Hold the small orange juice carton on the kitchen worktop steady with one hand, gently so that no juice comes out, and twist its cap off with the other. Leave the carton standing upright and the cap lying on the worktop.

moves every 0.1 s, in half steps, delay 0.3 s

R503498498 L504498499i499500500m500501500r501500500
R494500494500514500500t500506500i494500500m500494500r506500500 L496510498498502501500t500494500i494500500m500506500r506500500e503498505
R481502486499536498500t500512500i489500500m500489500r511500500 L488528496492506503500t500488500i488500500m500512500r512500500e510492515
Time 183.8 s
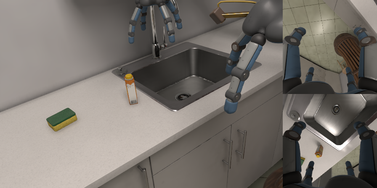C531 R505570488500600500546500411196t500390679i609500679m500609679r391500679e578512561 L557565359500600500454500589196t500610679i610500679m500390679r390500679e616537433

R470506479497552499500t500511500i489500500m500489500r511500500 L476550499487510502500t500489500i488500500m500511500r511500500e522498526
R466506477497560499500t500508500i489500500m500489500r511500500 L466566506482514502500t500491500i489500500m500511500r511500500e528524520
R468506478499562498500t500506500i489500500m500489500r511500500 L457574519478520503500t500494500i489500500m500511500r511500500e536552515
R473504477499562498500t500505500i489500500m500489500r511500500 L452580529474522505500t500495500i489500500m500511500r511500500e545572511
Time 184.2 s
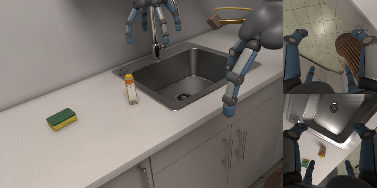C531 R502571486501600499530499405182t500400679i601500679m500601679r399500679e576512560 L555570358499600496456503590182t500601679i600500679m500400679r400500679e617536434

R475502480500562500500t500506500i489500500m500489500r511500500 L449578546473524506500t500494500i489500500m500511500r511500500e551572512
R478502481500564500500t500507500i489500500m500489500r511500500 L450572559474526505500t500493500i489500500m500511500r511500500e550564510
R480502480499564498500t500508500i489500500m500489500r511500500 L451562571477526505500t500492500i489500500m500511500r511500500e546554508
R480502480499562498500t500508500i489500500m500489500r511500500 L450554581478524507500t500492500i489500500m500511500r511500500e543544507
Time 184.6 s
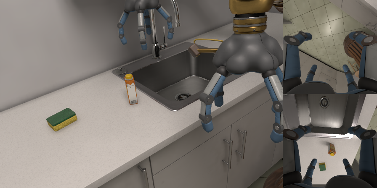C531 R494573482502600498483498402160t500408679i588500679m500588679r412500679e570513555 L544586362496598480469518593160t500592679i587500679m500413679r413500679e625545438

R481504482501562497500t500508500i489500500m500489500r511500500 L453544589480524506500t500491500i488500500m500512500r512500500e536534507
R482504481501562497500t500509500i489500500m500489500r511500500 L457538591482524505500t500491500i488500500m500512500r512500500e529528505
R485502481502564499500t500509500i488500500m500488500r512500500 L459530594483524507500t500491500i495500500m500505500r505500500e522520505
R488500482500564500500t500509500i488500500m500488500r512500500 L461524597484522508500t500491500i495500500m500505500r505500500e518514505
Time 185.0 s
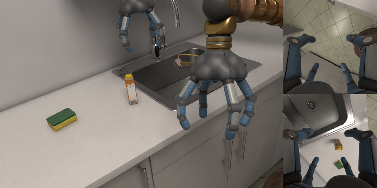C531 R489574478502600497439499421137t500418679i574500679m500574679r426500679e565514550 L533599378489593465486534593137t500582679i574500679m500426679r426500679e635557440

R489500483500562500500t500510500i488500500m500488500r512500500 L463518601486522507500t500490500r503500500e512508504
R489502483501562497500t500511500i487500500m500487500r513500500 L463516601486522507500t500500499i496500500m500504500r504500500e504502502
R488502482501562497500t500512500i487500500m500487500r513500500 L463512601487522509500t500497500i491500499m500509499r509500499e501498502
R489502483502564499500t500512500i487500500m500487500r513500500 L466510601489522509500t500495500i499500500m500501500r501500500e497494502
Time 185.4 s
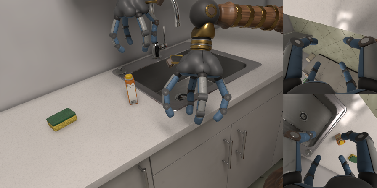C531 R485575474502600496409500459112t500429679i560500679m500560679r440500679e561515546 L523606398479587455499546589116t500570679i565500679m500435679r435500679e641561441

R492502484502564499500t500513500i487500500m500487500r513500500 L469506602489522509500t500495500i497500499m500503499r503500499e494490502
R495502484502562499500t500513499i494500499m500494499r506500499 L469502602491522511500t500496500i504500500m500497500r497500500e489486502
R495502484502562499500t500513499i494500499m500494499r507500499 L469502602492522513500e487484502
R493502486502564499500t500513500 L469500602492522513500t500499500
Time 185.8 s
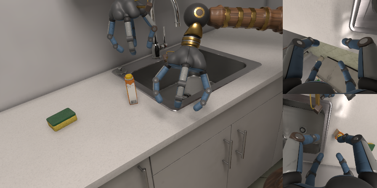C531 R482576471502600496400502506082t500444679i545500679m500545679r455500679e558516543 L515608420467581451510555583106t500565679i560500679m500440679r440500679e642561442

R493504486502564499500t500501500i495500499m500495499r505500499 L468496600491524515500
R495504484502562499500t500503498i490500497m500490497r510500497e490510485 L467494599493524519500r499500500
R496504483502562499500t500501500i501500500m500501500r499500500e486504483 L467496596495526525500
R495504484503564501500t500505499i499500499m500499499r502500499e490508485 L467494591497526528500
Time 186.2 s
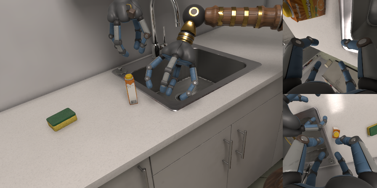C531 R480577467502600496415503552058t500460679i538500678m500538678r463500678e556517540 L507609443453573451518562576105t500563679i563500679m500438679r438500679e640558442

R495506484503564501500t500507499i496500499m500496499r504500499e489508483 L467498574498526533500
R495506484503564501500t500502500i502500501m500502501r497500501 L467498555500528540500
R496508486503564501500i499500500m500499500r501500500 L470510524505528544500
R496508486503562501500t500498502i505500502m500505502r495500502 L476510492509524547500
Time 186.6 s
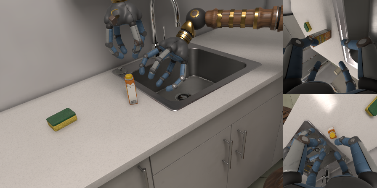C531 R478579464501600497449503586053t500462678i535500677m500535677r466500677e554519537 L498608464433561458519569570105t500563679i563500679m500438679r438500679e638557442

R495508484503562501500t500499501e492512484 L484512468510518541500
R492510484501564502500e492510484 L492510462509512532500
R495506489501546502500e495510489 L497506471507508522500
R501502497501520502500e496504493
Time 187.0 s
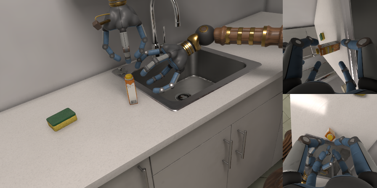C531 R476581461501600499494501600052t500463679i535500678m500535678r466500678e551521533 L491609468411538473509570571105t500563679i563500679m500438679r438500679e644570436

R503498501
L503494498
hold
hold
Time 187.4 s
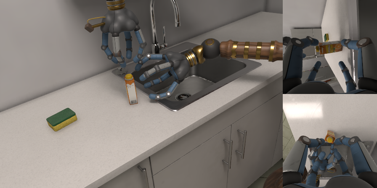C531 R474583460500600500522500598054t500463679i537500679m500537679r464500679e550522531 L490610464406528479504568574105t500563679i563500679m500438679r438500679e648581429

hold
R507496496 L506496494
hold
hold
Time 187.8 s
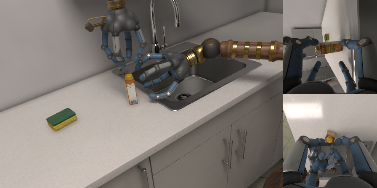C531 R474582460500600500521500598054t500463679i537500679m500537679r464500679e550522531 L490610463406528479504568573105t500563679i563500679m500438679r438500679e648581429

L504496499
hold
Lt500499500
L492502496t500495500i495500500m500505500r505500500
R503500498 L476506492
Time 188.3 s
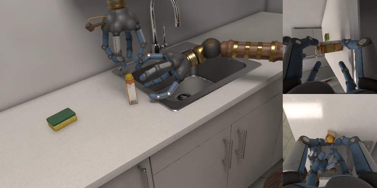C531 R475582460500600500521500598054t500463679i537500679m500537679r464500679e550522531 L490610463406528479504568573105t500563679i563500679m500438679r438500679e649582428

R502506499 L462510489t500495500i495500500r505500500
R502512499 L458512491500500500500t500495500i495500500m500505500r505500500
R502514499 L463512488t500495500i495500500m500505500r505500500
R502514499 L472510490t500495500i495500500m500505500r505500500
